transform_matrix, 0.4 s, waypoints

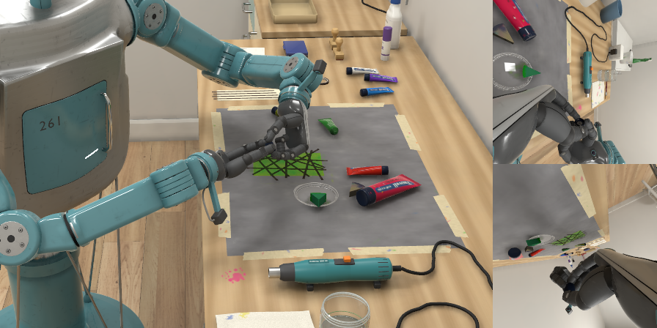R 479 213 156, 45 86 24, -72 51 -47, 13, tips 15 30 124, 22 59 125, 4 57 125. L 485 228 159, 9 -99 11, -54 4 84, 8, tips 17 -31 124, 16 -62 125, 7 -45 63. Camera 1338 -826 904, -57 65 -50, 75 66 0
right matrix: 0.531 -0.717 0.452 0.479 -0.039 0.512 0.858 0.213 -0.846 -0.473 0.244 0.156; gripper: 0.013; thumb: 0.015 0.030 0.124; index: 0.022 0.059 0.125; middle: 0.004 0.057 0.125
left matrix: 0.835 -0.542 0.091 0.485 0.133 0.040 -0.990 0.228 0.533 0.839 0.106 0.159; gripper: 0.008; thumb: 0.017 -0.031 0.124; index: 0.016 -0.062 0.125; middle: 0.007 -0.045 0.063

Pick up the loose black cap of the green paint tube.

right matrix: 0.531 -0.717 0.452 0.479 -0.038 0.513 0.858 0.213 -0.847 -0.472 0.245 0.157; gripper: 0.000; thumb: 0.016 0.040 0.122; index: 0.020 0.053 0.124; middle: 0.004 0.054 0.124
left matrix: 0.835 -0.542 0.091 0.485 0.133 0.040 -0.990 0.228 0.534 0.839 0.106 0.158; gripper: 0.012; thumb: 0.017 -0.028 0.124; index: 0.016 -0.065 0.126
